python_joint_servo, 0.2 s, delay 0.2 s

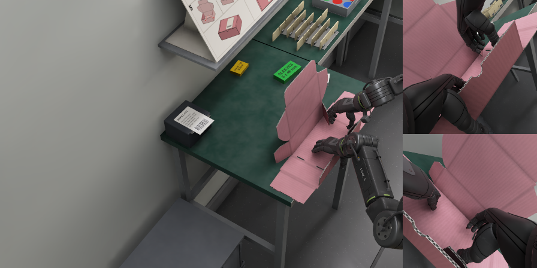R joints 31 28 -65 104 6 -74 65, 469 -59 846, 1 0 -100, 100 5 1, 45, tips 13 10 104, 17 68 105, 3 68 105, -11 68 102, -23 70 92. L joints 12 25 -49 105 2 -61 38, 440 60 812, 4 -1 -100, -95 31 -4, 81, tips 13 7 103, 18 -89 104, 3 -89 105, -10 -90 102, -24 -88 86. Torso joints 811. Base. Camera 70 1132 2234, 42 -50 -76, -82 -57 -8
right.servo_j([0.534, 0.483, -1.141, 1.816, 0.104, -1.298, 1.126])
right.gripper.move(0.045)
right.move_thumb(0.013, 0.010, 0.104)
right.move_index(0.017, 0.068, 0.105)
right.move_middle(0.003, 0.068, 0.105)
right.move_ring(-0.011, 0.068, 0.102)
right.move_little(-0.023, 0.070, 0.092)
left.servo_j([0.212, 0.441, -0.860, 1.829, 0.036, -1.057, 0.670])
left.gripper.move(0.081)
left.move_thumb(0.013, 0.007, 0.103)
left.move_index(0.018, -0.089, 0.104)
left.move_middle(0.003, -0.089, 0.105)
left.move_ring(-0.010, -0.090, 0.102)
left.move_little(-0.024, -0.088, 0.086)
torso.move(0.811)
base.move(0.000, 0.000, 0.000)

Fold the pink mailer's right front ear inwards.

right.servo_j([0.505, 0.616, -1.102, 1.868, 0.111, -1.171, 1.114])
right.gripper.move(0.081)
right.move_thumb(0.012, -0.016, 0.101)
right.move_index(0.017, 0.088, 0.105)
right.move_middle(0.003, 0.088, 0.105)
right.move_ring(-0.010, 0.086, 0.102)
right.move_little(-0.023, 0.085, 0.088)
left.servo_j([0.225, 0.434, -0.865, 1.799, 0.075, -1.073, 0.655])
left.gripper.move(0.069)
left.move_thumb(0.013, 0.006, 0.103)
left.move_index(0.018, -0.089, 0.105)
left.move_middle(0.003, -0.077, 0.108)
left.move_little(-0.023, -0.088, 0.086)
